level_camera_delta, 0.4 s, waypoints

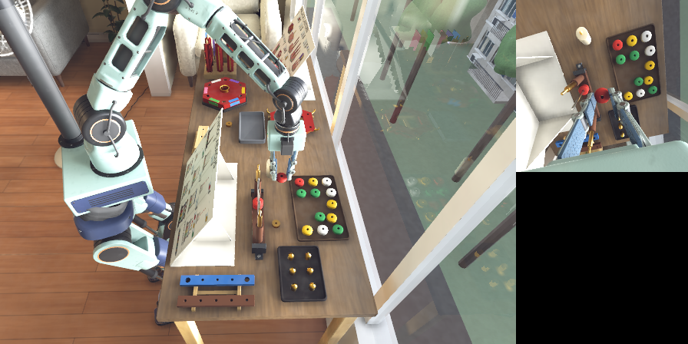R 86 731 634, 1 100 0, 100 -1 3, 31. Base. Camera 921, 2 75 66, 100 -2 0

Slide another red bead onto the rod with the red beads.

R431464488500500501496
